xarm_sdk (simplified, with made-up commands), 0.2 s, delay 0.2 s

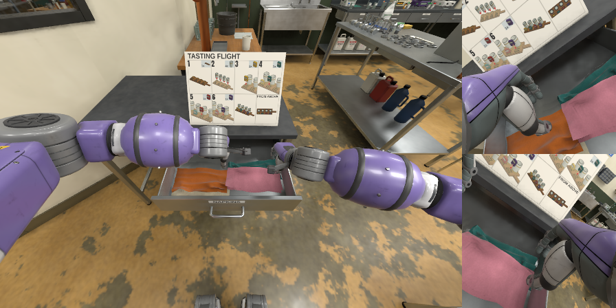R 499 -168 866, 14 0 -99, 99 0 14, 44, tips 15 17 124, 21 76 125, 4 77 125, -13 77 122. L 513 26 878, 0 -1 -100, -100 0 0, 44, tips 15 -17 124, 21 -76 125, 4 -76 126, -13 -76 121. Base. Head 0 50. Camera 156 -1 1330, 64 0 -77, 0 -100 0
right.set_servo_cartesian([498.5, -167.5, 866.3, 171.8, 0.0, 89.7])
right.set_gripper_position(390)
right.move_thumb(15.0, 17.2, 124.1)
right.move_index(20.5, 75.8, 125.3)
right.move_middle(4.1, 76.7, 125.2)
right.move_ring(-12.6, 76.8, 121.8)
left.set_servo_cartesian([512.6, 25.7, 878.3, -179.7, -0.3, -89.8])
left.set_gripper_position(389)
left.move_thumb(15.2, -17.4, 124.4)
left.move_index(21.1, -76.1, 125.1)
left.move_middle(3.9, -76.4, 125.7)
left.move_ring(-12.6, -76.4, 121.5)
base.move(0.0, 0.0, 0.0)
head.move(-0.1, 49.9)

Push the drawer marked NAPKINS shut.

right.set_servo_cartesian([425.1, -125.7, 871.2, 157.9, 0.0, 90.0])
right.move_thumb(15.1, 17.8, 124.0)
right.move_middle(4.1, 76.8, 125.3)
right.move_ring(-12.6, 76.9, 121.8)
left.set_servo_cartesian([478.4, 102.2, 912.6, -176.7, 0.1, -89.8])
left.set_gripper_position(390)
left.move_thumb(15.1, -16.9, 124.3)
left.move_index(21.0, -76.1, 125.0)
left.move_middle(3.9, -76.5, 125.7)
left.move_ring(-12.6, -76.5, 121.5)
base.move(0.2, 0.0, 0.0)
